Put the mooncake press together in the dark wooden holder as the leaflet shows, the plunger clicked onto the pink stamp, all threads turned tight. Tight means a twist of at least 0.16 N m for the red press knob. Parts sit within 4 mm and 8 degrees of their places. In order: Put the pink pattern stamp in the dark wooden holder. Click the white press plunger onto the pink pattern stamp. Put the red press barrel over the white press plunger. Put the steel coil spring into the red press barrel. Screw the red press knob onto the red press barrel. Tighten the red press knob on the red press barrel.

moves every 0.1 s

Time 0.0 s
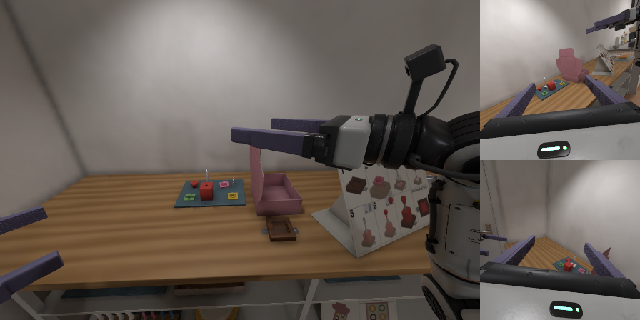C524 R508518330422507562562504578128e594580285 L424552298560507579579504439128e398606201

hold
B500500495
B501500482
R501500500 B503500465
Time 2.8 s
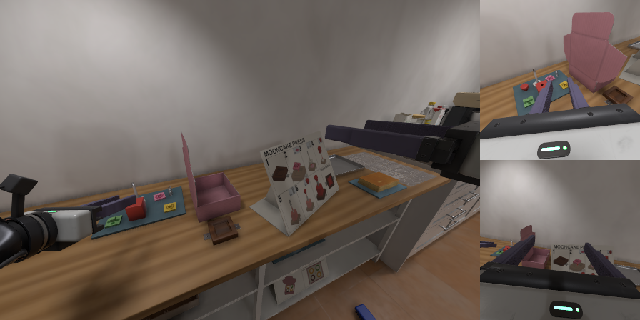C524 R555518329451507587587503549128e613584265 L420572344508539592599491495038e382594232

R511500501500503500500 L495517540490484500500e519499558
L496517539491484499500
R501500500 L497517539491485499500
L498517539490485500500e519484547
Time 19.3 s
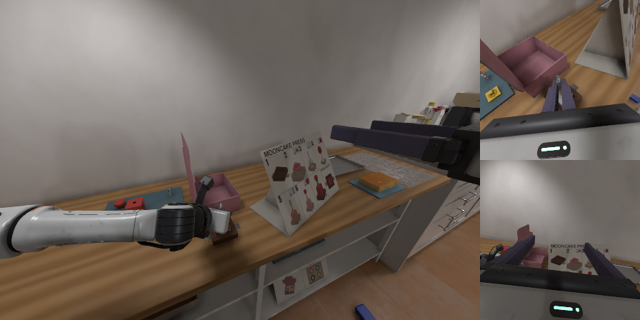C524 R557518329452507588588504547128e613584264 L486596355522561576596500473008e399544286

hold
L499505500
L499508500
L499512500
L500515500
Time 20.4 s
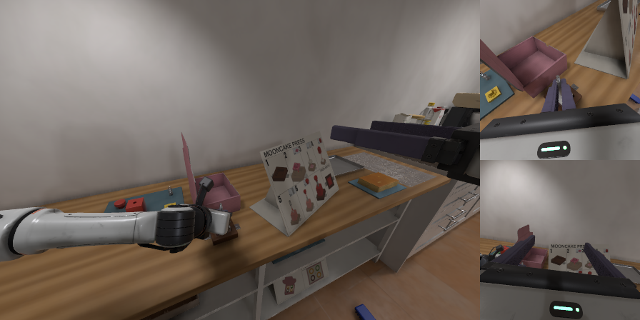C524 R557518329452507588588504547128e613584265 L486596355522561576596500473008e399545286

L499504501
L500502500499500500538
L500501500
hold
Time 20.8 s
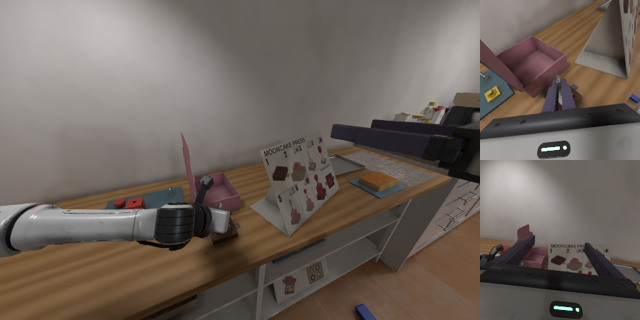C524 R557517329452507588588504547128e613583265 L486596355522562576596500472008e399543286

hold
hold
hold
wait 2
L497496491
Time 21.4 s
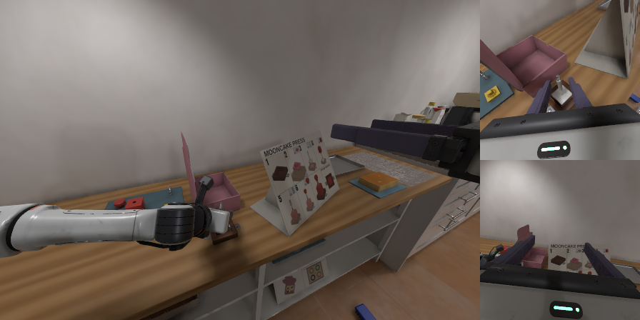C524 R557517329452507588588504547128e613584264 L486596355522562576596500473046e399543286

L493491481
L484487473500498500500
L473487469500495500500
L460491474500491500500e476493480
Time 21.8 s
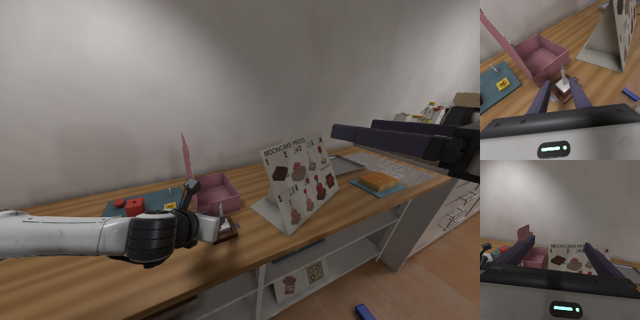C524 R557517329452507588588504547128e613584264 L479591344519561576597499476046e392541281

L449496483500488501540e473494476
L444498493499487501500e473498473
L443499502499486500500e474500472
L443499511499485500500e479499475
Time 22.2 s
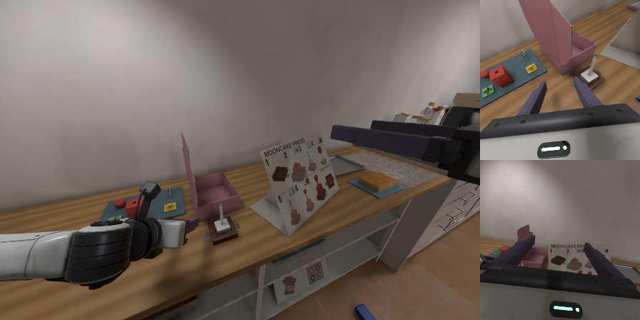C524 R557518329452507588588504548128e613584264 L455590340504562579600499495081e380540269

L444499516499485500500e486500480
L445498519499486501500e489499483
L446497521500486501500e492499487
L447498521500486500500e492500488
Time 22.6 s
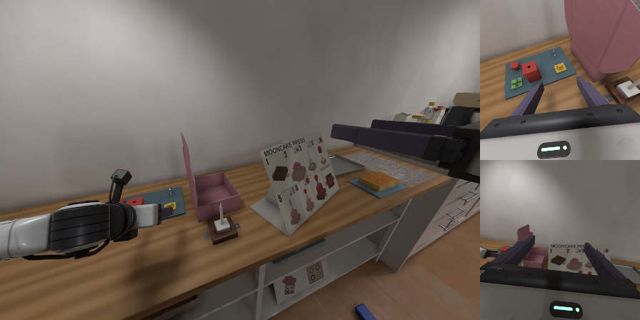C524 R557517329452507588588504547128e613584265 L430588349487562577599500517086e374539261

L448499521499487500500e495499491
L452503522500488500500
L458506522500489500500
L472509519
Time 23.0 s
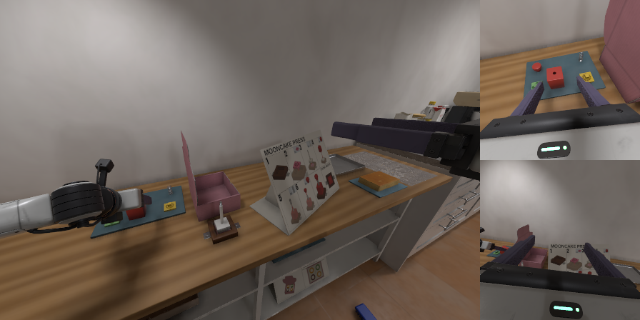C524 R557516329453507588588503547128e614582265 L409589359473563573594500535086e372539259

L487511514500498501500
L496508507
hold
hold
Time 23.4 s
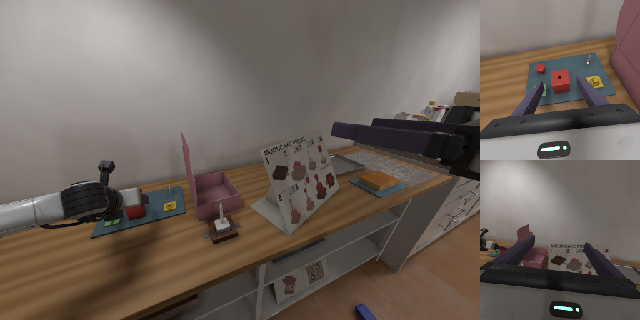C524 R557517329453507588588504547128e614583265 L406592362471563572593500537086e373541260

hold
hold
L498505505500500500486
L496511510
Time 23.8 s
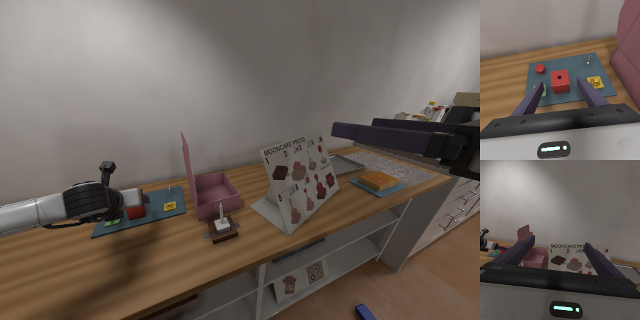C524 R557517329452507588588504547128e614583265 L405593363471563572593500537086e373541261

L495516515
L493518517501501500500
L494516515
L495512511
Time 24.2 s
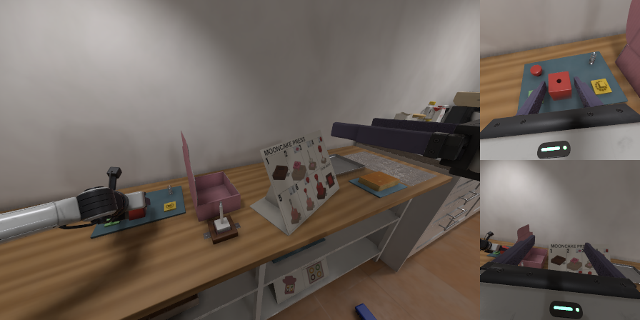C524 R557517329452507588588504547128e614583265 L403600371472563573593500536072e375544264

L497509508
L498507506
hold
hold
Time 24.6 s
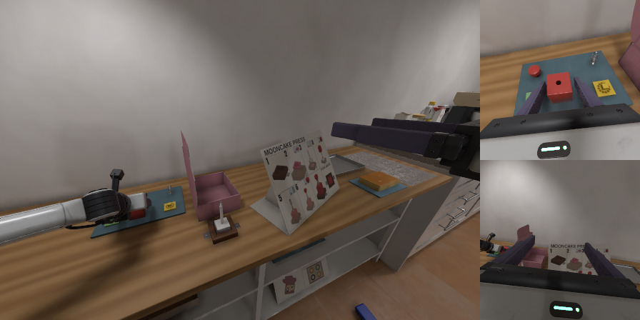C524 R557517329452507588588504547128e614583265 L402603373472563573593500536072e376545265

hold
hold
L500500500500500500472
hold
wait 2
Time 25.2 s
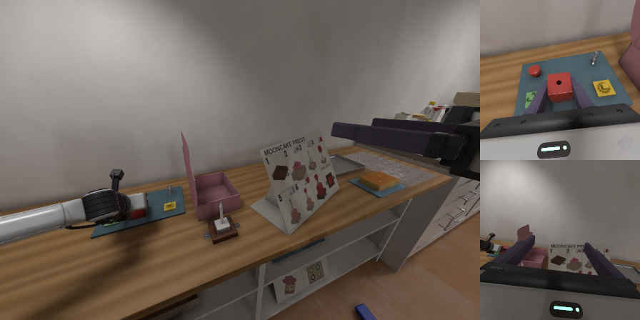C524 R557517329452507588588504547128e614583265 L402603373472563573593500536052e376545265

hold
hold
hold
L500500500500500500490
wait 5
L501491499
L505481497
L516474491
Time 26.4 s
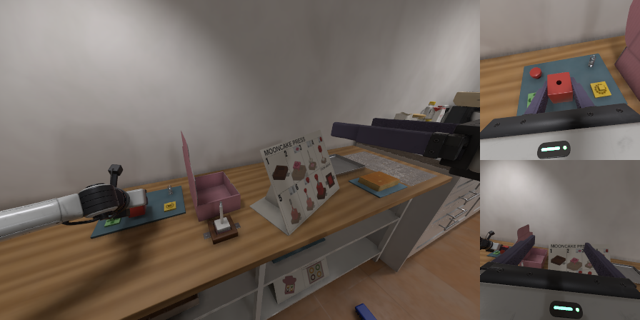C524 R557517329452507588588504547128e614583265 L404597371472563573593500536052e376544265

L528471485e503487504
L535472480e506484507
L537474478
L539477477
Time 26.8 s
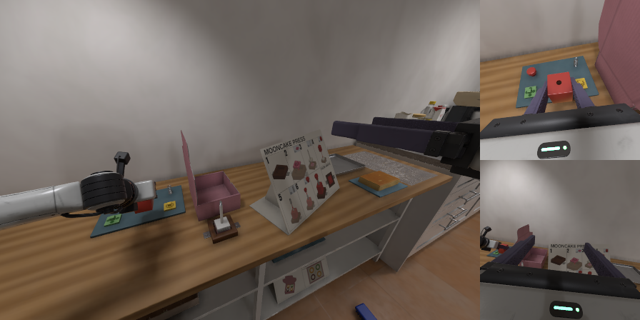C524 R557516329453507588588504547128e614582265 L417586364472562573593500536052e378538267

L541478477
L542482476499499500500
L543485476
L544486476
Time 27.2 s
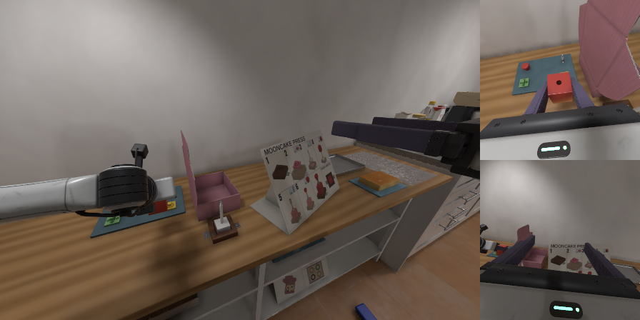C524 R557516329453507588588504547128e614582265 L435578353472563572593500536052e385533275

L543486475e529486523
L543486475e531485522
L544487475e536481521
L544487476e540468516
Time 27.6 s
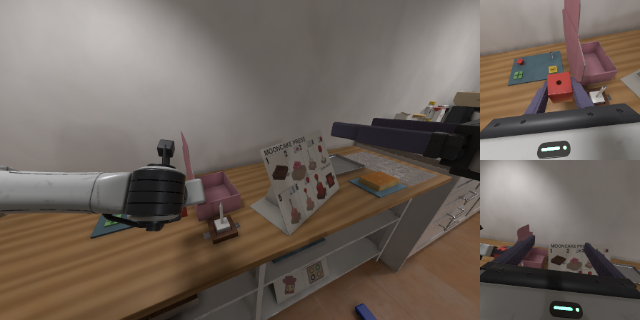C524 R557516329453507588588504547128e614583265 L457571340472563572593500536052e399527284

L544487477e544457510
L545489485e548457505
L545492498500499499500e550461501
L535498519e540477500
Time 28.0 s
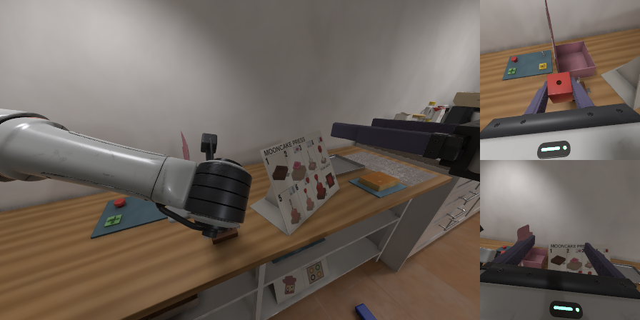C524 R557517329453507588588504547128e614583265 L477567336470562572593500538052e421509287

L524504537e526498505
L515513543e517512509
L510522540
L505530527
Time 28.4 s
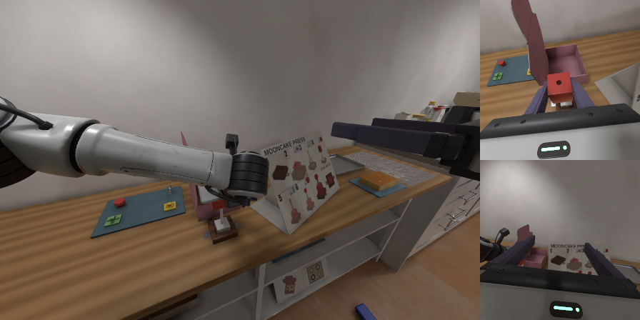C524 R557517329453507588588504547128e614583265 L483574353470563572592500538052e431511290

L502535514500501500500
L500531505
L500522501
L500510500
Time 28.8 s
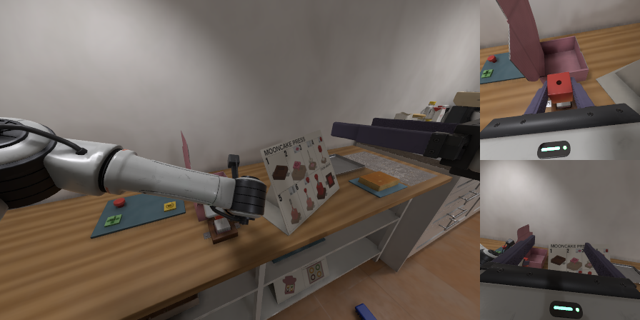C524 R557517329453507588588504547128e614583265 L483585355471563572593500538052e433519293

L500503500
hold
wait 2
L499506499
L499512499501500500500
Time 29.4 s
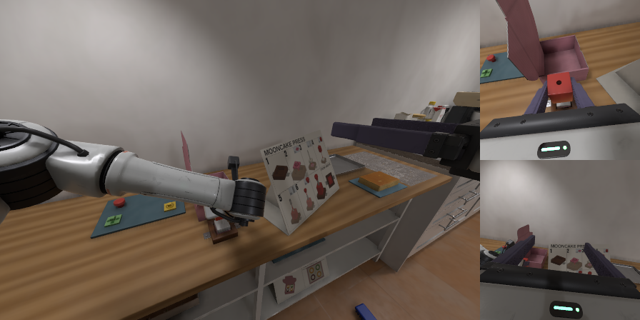C524 R557517329452507588588504547128e614583265 L483587355471563572593500537052e433520294

L500514499
L501512499
L500511500
L499512500
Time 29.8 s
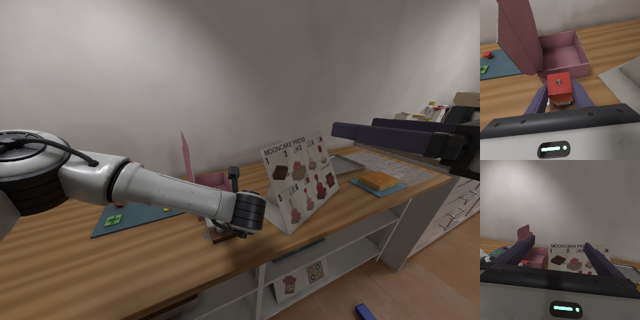C524 R557517329452507588588504547128e614583265 L483592355471562573593500537052e434523295

L500512500
L500511500
L500511500
L500511500e504503501
